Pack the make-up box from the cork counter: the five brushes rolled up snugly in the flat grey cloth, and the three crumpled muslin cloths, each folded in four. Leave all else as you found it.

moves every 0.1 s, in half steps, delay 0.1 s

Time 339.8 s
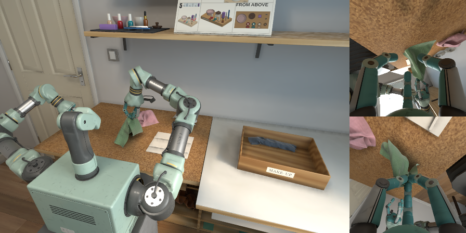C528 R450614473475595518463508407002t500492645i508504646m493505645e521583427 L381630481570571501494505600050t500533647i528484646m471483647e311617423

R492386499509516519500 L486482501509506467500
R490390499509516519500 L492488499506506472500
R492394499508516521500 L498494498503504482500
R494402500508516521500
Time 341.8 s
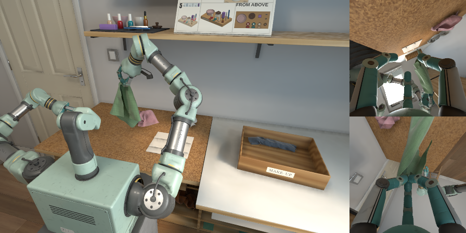C528 R446571474453577543436503424002t500492645i508505646m493505645e519570418 L378626482585553500499500600050t500533647i528484646m471483647e308620419

hold
hold
hold
hold
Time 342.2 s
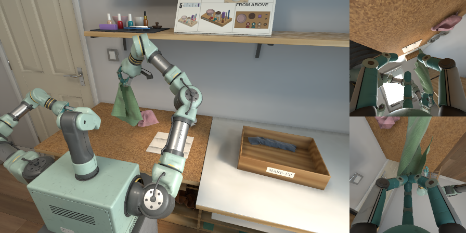C528 R446571474453577543436503424002t500492645i508505646m493505645e519570418 L378626482585553500499500600050t500533647i528484646m471483647e308620419

hold
hold
hold
hold
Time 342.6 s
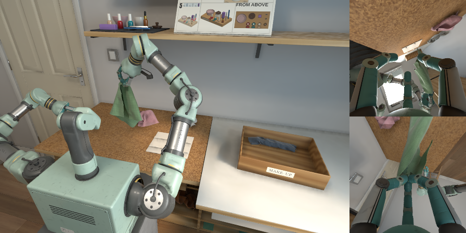C528 R446571474453577543436503424002t500492645i508505646m493505645e519570418 L378626482585553500499501600050t500533647i528484646m471483647e308620419

hold
hold
hold
hold
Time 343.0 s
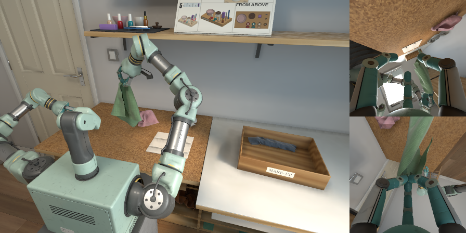C528 R446571474453577543436503424002t500492645i508505646m493505645e519570418 L378626482585553500499501600050t500533647i528484646m471483647e308620419

hold
hold
hold
hold
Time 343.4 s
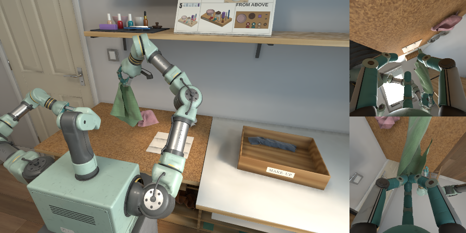C528 R446571474453577543436503424002t500492645i508505646m493505645e519570418 L378626482585553500499501600050t500533647i528484646m471483647e308620419

hold
hold
hold
hold
